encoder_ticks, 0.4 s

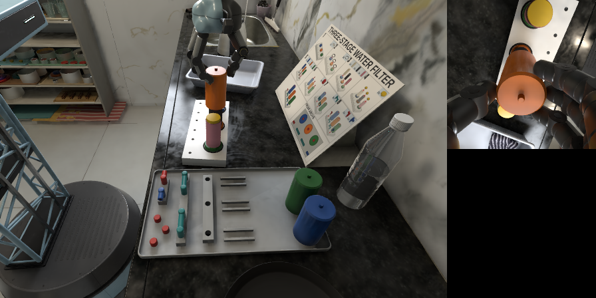R joints 31 39 40 111 -36 43 -157, 670 -4 220, -1 0 -100, -99 -11 1, 55, tips 0 -40 176, 30 22 178, 0 38 178, -30 24 178. Torso joints 626. Base. Camera 618 -618 516, 9 72 -69, 99 -10 3
2403,2494,2501,3314,1637,2537,266,55,0,-40,176,30,22,178,0,38,178,-30,24,178,626,0,0,2048

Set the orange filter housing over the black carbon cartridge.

2370,2540,2456,3322,1590,2480,305,40,0,-31,174,30,17,177,0,32,177,-30,19,177,626,0,0,2048
